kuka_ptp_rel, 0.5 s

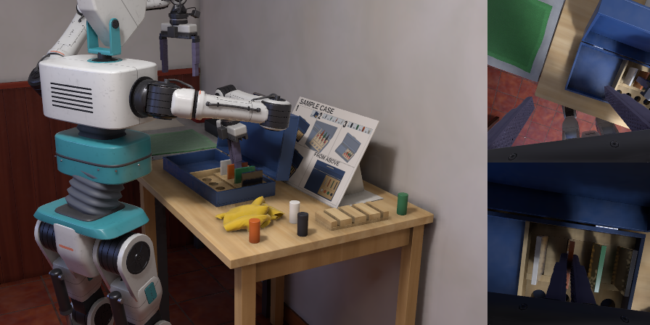R joints 76 52 -84 119 -108 90 -87, 425 -227 65, 13 -7 -99, -45 -89 0, 7. L joints 130 11 -113 63 -49 97 -133, 503 75 357, 0 0 -100, 0 -100 0, 128. Torso joints 395. Base. Camera -1256 -1378 744, 79 53 -31, 56 -83 0

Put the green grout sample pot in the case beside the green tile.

R: PTP_REL {A1 1.67, A2 0.10, A3 1.22, A4 0.52, A5 2.10, A6 1.81, A7 0.02}
R: GRIP(22.2)
L: PTP_REL {A1 0.05, A2 0.08, A3 0.01, A4 0.14, A5 0.00, A6 -0.04, A7 0.05}
